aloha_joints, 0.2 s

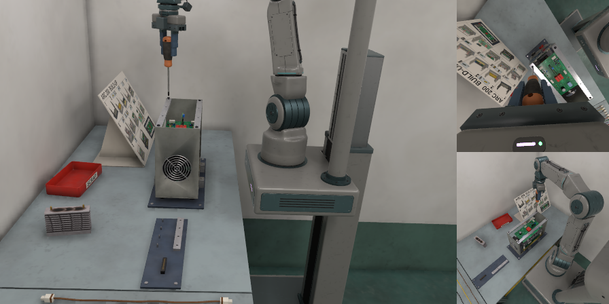R joints 66 9 47 91 -7 83 107, 450 -185 414, -1 0 -100, -81 59 0, 33. Torso joints 505. Base. Camera 320 1250 639, -6 -92 -38, -100 4 6
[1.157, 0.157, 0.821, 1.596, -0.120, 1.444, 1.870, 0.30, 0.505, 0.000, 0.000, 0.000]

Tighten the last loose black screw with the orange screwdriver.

[1.180, 0.154, 0.844, 1.596, -0.122, 1.447, 1.530, 0.21, 0.505, 0.000, 0.000, 0.000]
